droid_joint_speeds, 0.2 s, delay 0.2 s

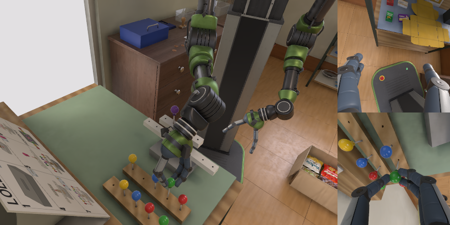R joints -14 21 72 -42 -57 -106, 705 -137 903, 33 4 -94, -70 68 -22, 15, tips 0 -15 144, 12 17 146, -12 17 146. L joints 0 -30 85 65 -67 23, 255 83 705, 44 -33 -83, -38 -91 16, 126, tips 0 75 145, 12 -74 147, -12 -74 147. Torso joints 710. Base. Camera 1063 -89 1455, -74 -16 -65, -29 95 10

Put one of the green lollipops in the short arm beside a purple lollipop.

[-0.22, -0.21, 0.76, -0.14, -0.68, -0.08, 1.00, 0.000, 0.000, 0.000, 0.000, 0.000, 0.000, 0.000, 0.000, 0.000, 0.00, 0.00, 0.00, 0.00, 0.00, 0.00, 0.00, 0.000, 0.000, 0.000, 0.000, 0.000, 0.000, 0.000, 0.000, 0.000, 0.000, 0.000, 0.000, 0.00]
